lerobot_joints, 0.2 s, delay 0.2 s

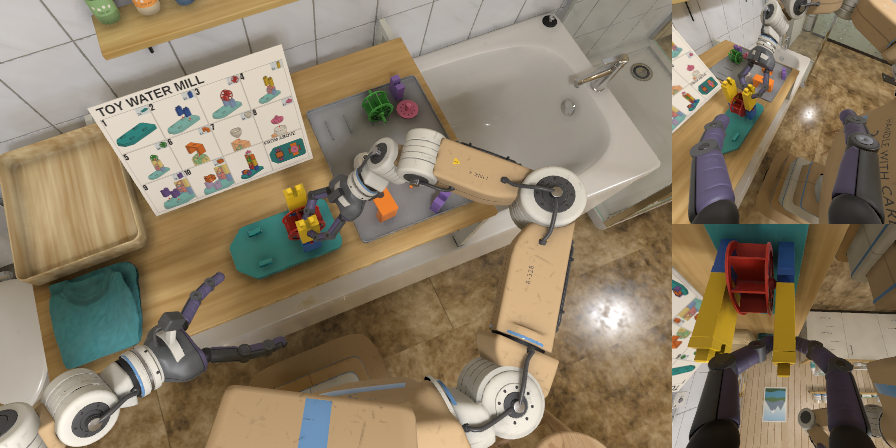R joints 104 45 -105 97 -42 33 -24, 430 -136 1019, -1 71 -71, -100 0 1, 15, tips 0 -16 144, 0 15 145. L joints 98 32 -40 144 -74 5 -115, 275 14 1214, 25 -82 -52, -89 -40 21, 126, tips 0 75 146, 0 -74 147. Torso joints 506. Base. Camera 141 -80 1880, 30 -12 -95, -37 -93 0
{"right_j1.pos": 103.7, "right_j2.pos": 44.9, "right_j3.pos": -105.1, "right_j4.pos": 96.9, "right_j5.pos": -42.3, "right_j6.pos": 32.6, "right_j7.pos": -23.8, "right_grip.pos": 12, "right_thumb_x.pos": 0.0, "right_thumb_y.pos": -16.3, "right_thumb_z.pos": 144.3, "right_index_x.pos": 0.0, "right_index_y.pos": 15.1, "right_index_z.pos": 145.0, "left_j1.pos": 98.2, "left_j2.pos": 31.9, "left_j3.pos": -40.2, "left_j4.pos": 143.6, "left_j5.pos": -73.7, "left_j6.pos": 5.1, "left_j7.pos": -115.3, "left_grip.pos": 100, "left_thumb_x.pos": 0.0, "left_thumb_y.pos": 74.6, "left_thumb_z.pos": 146.0, "left_index_x.pos": 0.0, "left_index_y.pos": -74.1, "left_index_z.pos": 146.5, "t1.pos": 506.3, "forward.pos": 0.0, "left.pos": 0.0, "turn_left.pos": 0.0}

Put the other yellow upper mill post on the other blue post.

{"right_j1.pos": 102.2, "right_j2.pos": 44.8, "right_j3.pos": -105.4, "right_j4.pos": 96.8, "right_j5.pos": -41.5, "right_j6.pos": 31.7, "right_j7.pos": -24.6, "right_grip.pos": 0, "right_thumb_x.pos": 0.0, "right_thumb_y.pos": 13.6, "right_thumb_z.pos": 127.3, "right_index_x.pos": 0.0, "right_index_y.pos": -27.3, "right_index_z.pos": 116.2, "left_j1.pos": 98.2, "left_j2.pos": 31.9, "left_j3.pos": -40.2, "left_j4.pos": 143.6, "left_j5.pos": -73.7, "left_j6.pos": 5.1, "left_j7.pos": -115.3, "left_grip.pos": 100, "left_thumb_x.pos": 0.0, "left_thumb_y.pos": 74.6, "left_thumb_z.pos": 146.0, "left_index_x.pos": 0.0, "left_index_y.pos": -74.1, "left_index_z.pos": 146.5, "t1.pos": 506.3, "forward.pos": 0.1, "left.pos": 0.0, "turn_left.pos": 0.0}
